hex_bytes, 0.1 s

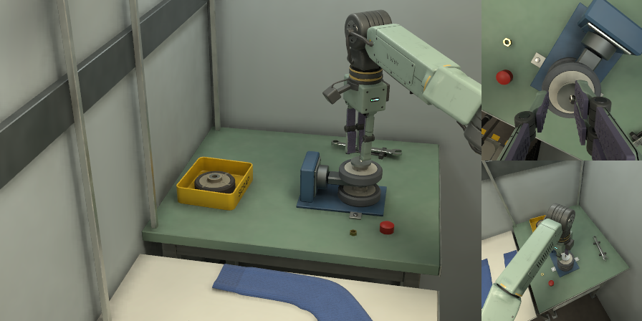R 228 633 1285, 0 100 0, -32 0 95, 29. Camera 766, -1 45 89, 100 3 0

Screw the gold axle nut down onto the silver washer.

88774B8007FF80172EC80
